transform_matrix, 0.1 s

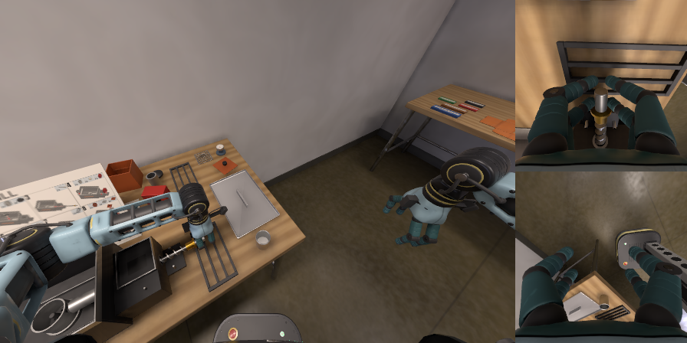R 353 -389 219, 0 0 -100, -99 12 0, 74, tips 19 -45 131, 19 45 131, -19 45 131, -19 -45 131. L 383 188 60, -5 9 -99, -86 -52 0, 8, tips 18 13 130, 19 -12 129, -19 -16 131, -19 16 130. Base. Head 0 47. Camera 132 -1 670, 68 0 -73, 0 -100 0
right matrix: -0.123 -0.992 0.000 0.353 -0.992 0.123 0.004 -0.389 -0.004 0.000 -1.000 0.219; gripper: 0.074; thumb: 0.019 -0.045 0.131; index: 0.019 0.045 0.131; middle: -0.019 0.045 0.131; ring: -0.019 -0.045 0.131
left matrix: 0.514 -0.856 -0.054 0.383 -0.851 -0.517 0.094 0.188 -0.108 -0.003 -0.994 0.060; gripper: 0.008; thumb: 0.018 0.013 0.130; index: 0.019 -0.012 0.129; middle: -0.019 -0.016 0.131; ring: -0.019 0.016 0.130
base: 0.000 0.000 0.000
head: 0.001 0.820

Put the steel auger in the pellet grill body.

right matrix: -0.123 -0.992 0.000 0.353 -0.992 0.123 0.004 -0.389 -0.004 0.001 -1.000 0.219
left matrix: 0.514 -0.856 -0.054 0.382 -0.851 -0.517 0.094 0.189 -0.108 -0.002 -0.994 0.060; gripper: 0.016; thumb: 0.018 0.016 0.131; index: 0.019 -0.016 0.130; middle: -0.019 -0.015 0.131; ring: -0.019 0.016 0.131
